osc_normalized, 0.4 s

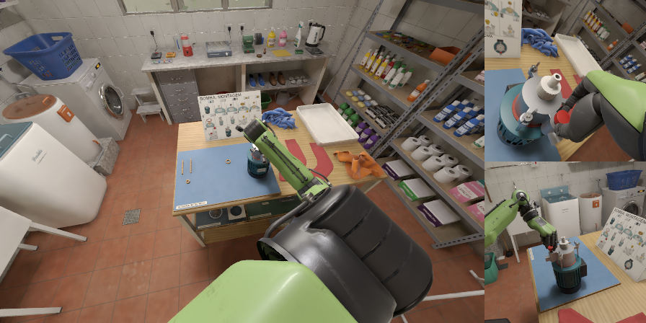R 458 -454 265, 0 0 -100, 16 -99 0, 10, tips 16 29 124, 16 64 126, 6 45 63, -10 43 55. Base. Head -38 52. Camera 109 -47 849, 49 -38 -79, -62 -79 0

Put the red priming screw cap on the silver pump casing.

[-0.002, 0.001, -0.036, 0.000, -0.001, 0.020, 1.00, 0.000, 0.000, 0.000, 0.000, 0.000, 0.000, 0.000, 0.000, 0.000, 0.000, 0.000, 0.000, 0.000, 0.000, 0.000, 0.000, 0.000]
